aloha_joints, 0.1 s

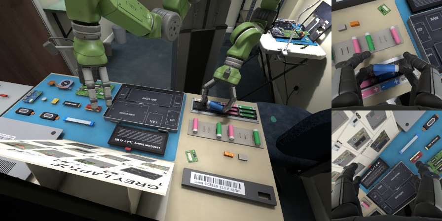R joints 52 -23 66 85 121 147 -130, 333 -517 1027, 17 -21 -96, -94 -34 -9, 126, tips 18 -74 147, 18 74 147, -18 74 147, -18 -74 147. L joints -49 -34 42 96 23 -84 117, 351 -102 887, 37 -39 -84, -72 -70 1, 73, tips 18 45 147, 18 -45 147, -18 -39 148, -18 37 148. Torso joints 778. Base. Camera 709 -392 1337, -63 15 -76, 23 97 1
[-0.848, -0.600, 0.725, 1.679, 0.400, -1.458, 2.046, 0.58, 0.018, 0.045, 0.147, 0.018, -0.045, 0.147, -0.018, -0.039, 0.148, -0.018, 0.037, 0.148, 0.904, -0.400, 1.149, 1.484, 2.112, 2.560, -2.272, 1.00, 0.018, -0.074, 0.147, 0.018, 0.074, 0.147, -0.018, 0.074, 0.147, -0.018, -0.074, 0.147, 0.778, 0.000, 0.000, 0.000]

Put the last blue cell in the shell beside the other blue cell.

[-0.986, -0.638, 0.737, 1.699, 0.213, -1.530, 2.469, 0.58, 0.018, 0.045, 0.147, 0.018, -0.045, 0.147, -0.018, -0.026, 0.146, -0.018, 0.023, 0.146, 0.904, -0.399, 1.145, 1.486, 2.115, 2.557, -2.270, 1.00, 0.018, -0.074, 0.147, 0.018, 0.074, 0.147, -0.018, 0.074, 0.147, -0.018, -0.074, 0.147, 0.779, 0.000, 0.000, 0.000]
